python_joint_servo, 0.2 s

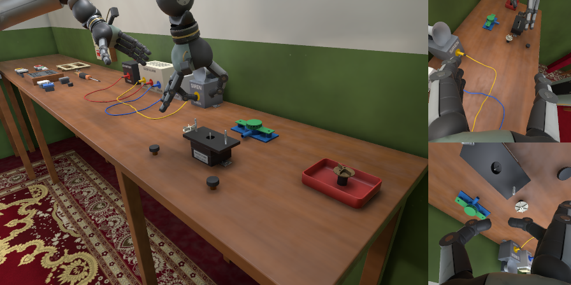R joints 117 17 -110 105 -68 7 32, 546 -34 126, 25 5 -97, -80 57 -18, 27, tips 0 -23 129, 23 101 131, 0 22 130, -23 103 129. L joints 20 81 -4 109 -69 37 147, 485 319 190, 24 -77 -59, -93 -37 9, 126, tips 0 76 145, 23 -74 147, 0 -74 147, -23 -74 147. Torso joints 613. Base. Camera 198 -604 335, 49 75 -44, 82 -56 -5
right.servo_j([2.041, 0.302, -1.928, 1.832, -1.190, 0.128, 0.560])
right.gripper.move(0.027)
right.move_thumb(0.000, -0.023, 0.129)
right.move_index(0.023, 0.101, 0.131)
right.move_middle(0.000, 0.022, 0.130)
right.move_ring(-0.023, 0.103, 0.129)
left.servo_j([0.345, 1.419, -0.077, 1.895, -1.198, 0.641, 2.574])
left.gripper.move(0.126)
left.move_thumb(0.000, 0.076, 0.145)
left.move_index(0.023, -0.074, 0.147)
left.move_middle(0.000, -0.074, 0.147)
left.move_ring(-0.023, -0.074, 0.147)
torso.move(0.613)
base.move(0.000, 0.000, 0.000)

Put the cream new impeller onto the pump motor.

right.servo_j([1.974, 0.169, -1.927, 1.674, -1.204, 0.244, 0.496])
right.move_index(0.023, 0.103, 0.128)
right.move_ring(-0.023, 0.102, 0.129)
left.servo_j([0.348, 1.418, -0.079, 1.895, -1.198, 0.640, 2.575])
